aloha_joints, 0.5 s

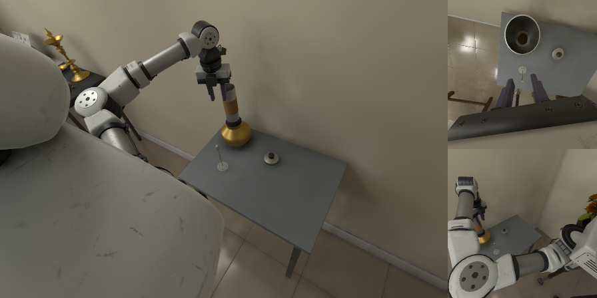R joints -71 104 79 99 75 98 129, 710 167 325, 1 1 -100, 34 -94 0, 34. Torso joints 672. Base. Camera 192 -253 807, 49 43 -76, 50 -85 -16
[-1.239, 1.819, 1.380, 1.730, 1.301, 1.711, 2.257, 0.31, 0.672, 0.000, 0.000, 0.000]

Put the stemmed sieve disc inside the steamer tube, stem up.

[-1.435, 1.701, 1.500, 2.086, 1.423, 1.568, 2.135, 0.31, 0.672, 0.000, 0.000, 0.000]
